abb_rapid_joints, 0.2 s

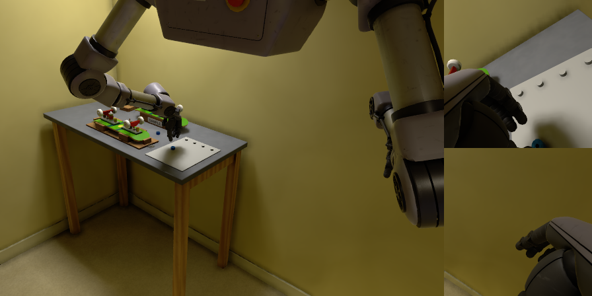R joints -36 30 139 9 -65 24, 306 -329 1006, 0 0 -100, 100 0 0, 96, tips 15 -12 123, 26 105 124, 5 106 125, -16 106 122, -40 102 103. L joints -31 29 102 5 -36 34, 310 443 846, 0 0 -100, -97 -25 0, 27, tips 15 -26 124, 22 -68 125, 5 -68 125, -11 -40 66, -27 -38 59. Torso joints 764. Base. Camera -541 -335 1348, 76 48 -43, 57 -82 8
T_ROB_R: MoveAbsJ [-35.7,29.6,139.2,9.4,-64.6,24.4], vmax, fine, tool0;
T_ROB_R: g_MoveTo 96.0;
T_ROB_R: Set_thumb [15.0,-12.1,123.1];
T_ROB_R: Set_index [25.9,105.4,124.4];
T_ROB_R: Set_middle [5.0,106.3,125.3];
T_ROB_R: Set_ring [-16.1,106.2,121.7];
T_ROB_R: Set_little [-39.7,102.0,103.2];
T_ROB_L: MoveAbsJ [-31.2,29.2,101.9,5.3,-35.9,34.1], vmax, fine, tool0;
T_ROB_L: g_MoveTo 27.0;
T_ROB_L: Set_thumb [15.3,-25.9,124.2];
T_ROB_L: Set_index [22.3,-67.9,125.3];
T_ROB_L: Set_middle [5.0,-68.0,125.2];
T_ROB_L: Set_ring [-11.3,-39.8,66.4];
T_ROB_L: Set_little [-27.0,-37.5,59.3];
Set_torso [763.8];
Set_base [0.0,0.0,0.0];

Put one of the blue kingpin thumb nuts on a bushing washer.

T_ROB_R: MoveAbsJ [-35.7,29.8,139.2,9.4,-64.6,24.6], vmax, fine, tool0;
T_ROB_R: Set_thumb [15.0,-12.0,123.1];
T_ROB_L: MoveAbsJ [-29.9,27.6,99.2,5.4,-34.4,32.2], vmax, fine, tool0;
T_ROB_L: g_MoveTo 26.9;
T_ROB_L: Set_thumb [15.3,-26.1,124.1];
T_ROB_L: Set_index [22.3,-68.7,125.4];
T_ROB_L: Set_middle [5.0,-68.2,125.3];
T_ROB_L: Set_ring [-11.3,-39.8,66.7];
T_ROB_L: Set_little [-27.0,-37.5,59.2];
